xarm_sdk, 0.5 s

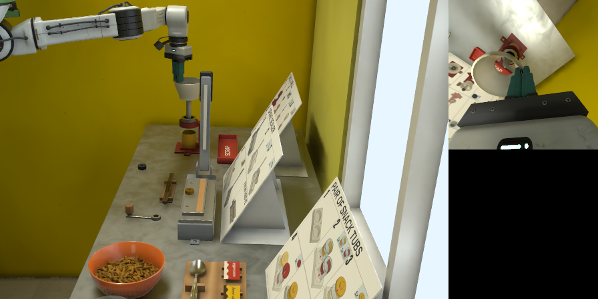R 983 70 269, 0 0 -100, -27 96 0, 5. Base. Camera -92 -1597 790, 57 73 -38, 79 -61 2
arm.set_servo_cartesian([983.3, 69.9, 268.7, 179.9, -0.2, -164.4])
arm.set_gripper_position(45)
base.move(0.0, 0.0, 0.0)

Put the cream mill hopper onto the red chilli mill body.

arm.set_servo_cartesian([983.6, 69.7, 202.9, 180.0, 0.1, -164.4])
arm.set_gripper_position(0)
